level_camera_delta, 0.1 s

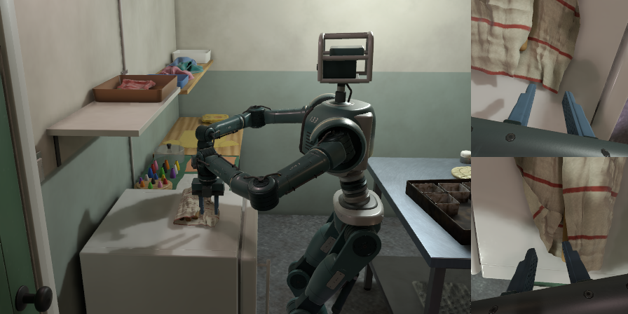R -119 697 1738, 0 100 -5, -97 -1 -26, 37. L -95 708 1507, 1 100 9, 100 -1 -7, 39. Base. Camera 773, 0 32 95, 100 0 0

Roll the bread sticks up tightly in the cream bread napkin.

R500501493502482501500 L500500500 B500500500
